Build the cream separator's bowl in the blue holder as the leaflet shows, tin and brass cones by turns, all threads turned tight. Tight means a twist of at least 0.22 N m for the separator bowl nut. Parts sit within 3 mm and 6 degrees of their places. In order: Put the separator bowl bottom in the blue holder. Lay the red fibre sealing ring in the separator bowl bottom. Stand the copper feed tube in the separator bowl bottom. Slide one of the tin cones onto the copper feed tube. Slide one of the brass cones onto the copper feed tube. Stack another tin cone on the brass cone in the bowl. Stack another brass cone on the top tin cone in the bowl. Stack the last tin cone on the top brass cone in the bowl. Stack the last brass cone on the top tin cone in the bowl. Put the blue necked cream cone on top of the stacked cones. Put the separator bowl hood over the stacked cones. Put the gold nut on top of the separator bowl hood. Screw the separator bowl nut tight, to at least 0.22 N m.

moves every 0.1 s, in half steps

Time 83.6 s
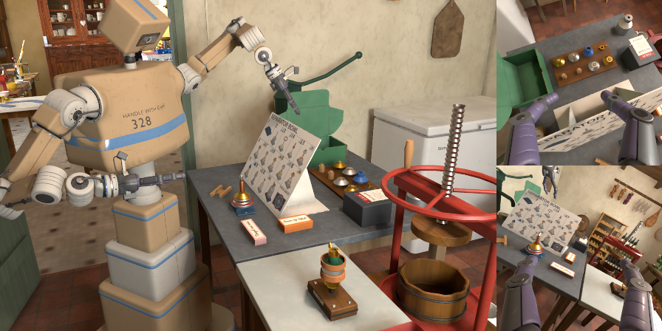C522 R443610514589509545544459420126t500426646i500574647e332618504 L543595645552585500501499400067t500542646i500459647e488525693

L566516584503472494500
L563524587501472493500
L560532587501474493500
L549540581503478494500
L541544572501480496500
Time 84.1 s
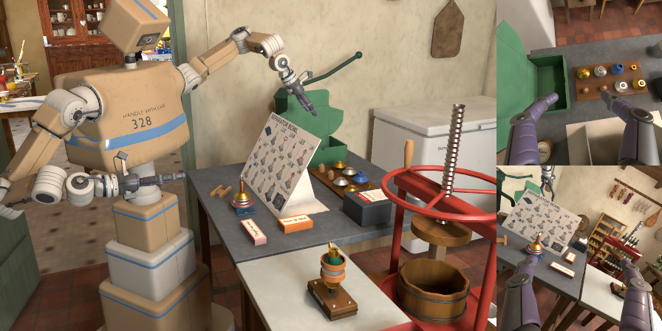C522 R443610514589509545544459420126t500426646i500574647e332618504 L557602665554584512522500402067t500542646i500459647e491534699

L528540554501484496500
L517528537501490496500
L507514521
L501506510500498500500
hold
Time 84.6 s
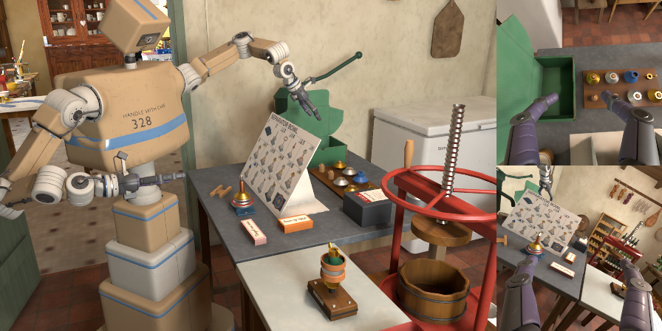C522 R443610514589509545544459420126t500426646i500574647e332618504 L562610674554583517530500405067t500542646i500459647e492539702

hold
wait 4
L497496500
L496496499
hold
hold
